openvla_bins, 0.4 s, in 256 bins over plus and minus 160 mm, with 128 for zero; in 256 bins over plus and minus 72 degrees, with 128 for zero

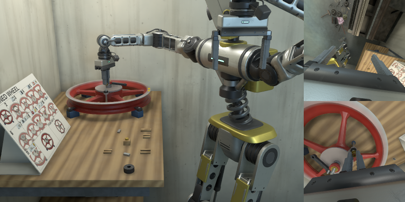R -234 -98 1695, 1 95 31, -48 28 -83, 12. L 220 -93 835, 1 95 33, -100 2 -2, 110. Base. Camera 616, -1 -95 -32

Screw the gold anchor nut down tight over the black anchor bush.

125 136 136 128 123 126 1 128 128 128 128 128 128 255 128 128 128
